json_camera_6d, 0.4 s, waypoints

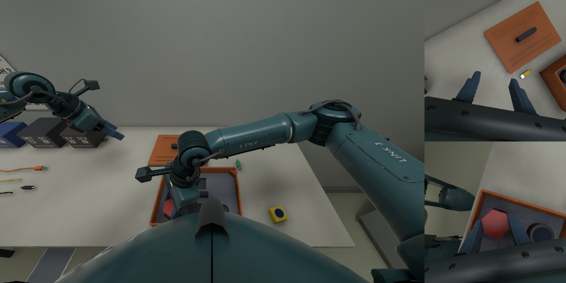R -113 179 394, -36 78 51, -50 -62 60, 45. L -333 -33 489, 31 41 86, 71 50 -49, 53. Base. Head 0 46. Camera 496, 0 -70 -72
{"right": {"position": [-0.113, 0.179, 0.394], "rotation": [-0.788, 0.041, -0.614, -0.500, -0.624, 0.600], "gripper": 0.045}, "left": {"position": [-0.333, -0.033, 0.489], "rotation": [0.629, -0.765, 0.139, 0.714, 0.497, -0.493], "gripper": 0.053}, "base": [0.000, 0.000, 0.000], "head": [-0.001, 0.801]}

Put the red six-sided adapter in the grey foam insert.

{"right": {"position": [-0.115, 0.185, 0.401], "rotation": [-0.792, 0.045, -0.609, -0.500, -0.621, 0.604], "gripper": 0.034}, "left": {"position": [-0.333, -0.033, 0.489], "rotation": [0.629, -0.765, 0.140, 0.714, 0.497, -0.493], "gripper": 0.053}, "base": [0.000, 0.000, 0.000], "head": [0.001, 0.798]}
